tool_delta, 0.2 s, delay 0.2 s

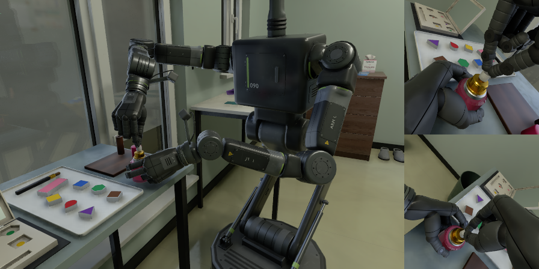R -185 255 700, 0 100 -2, -20 -2 -98, 0, tips 15 42 123, 17 52 125, 7 44 72, -10 40 64, -22 39 58. L -192 335 708, -71 45 54, 60 0 80, 39, tips 15 -20 124, 24 -72 125, 6 -76 125, -10 -43 56, -22 -42 51. Base. Camera 369, -1 32 95, 100 2 0

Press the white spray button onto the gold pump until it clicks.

R500498517501500500500t501510496i501490496m500500496r500501496l501501498 L500500500500500500485t501489498i499504499m499508498r500500500l501500500 B500500500
